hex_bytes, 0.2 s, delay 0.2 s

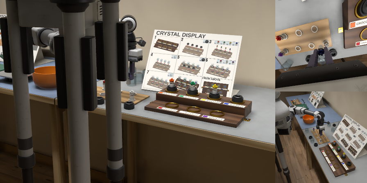R -37 445 1659, 0 100 1, 87 1 -50, 21. Base. Camera 1355, 0 29 96, 100 0 0

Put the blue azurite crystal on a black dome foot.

842A3B7AB800800800DB0800800800
